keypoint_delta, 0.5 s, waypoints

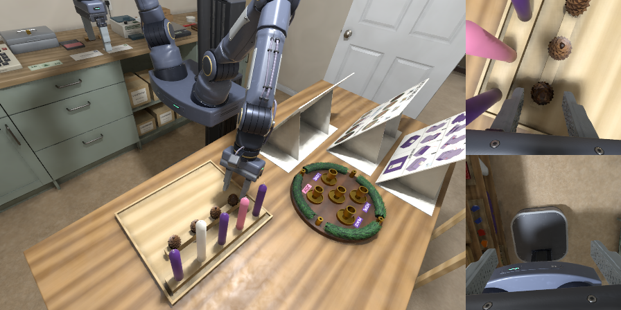R -417 307 818, 0 100 0, -72 0 70, 110. L 51 544 414, -14 96 -24, -86 1 52, 45. Base. Camera 643, 6 69 72, 100 -9 0

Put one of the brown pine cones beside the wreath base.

R500500500501500499501500499 L500544499501500500501500500 B500500500
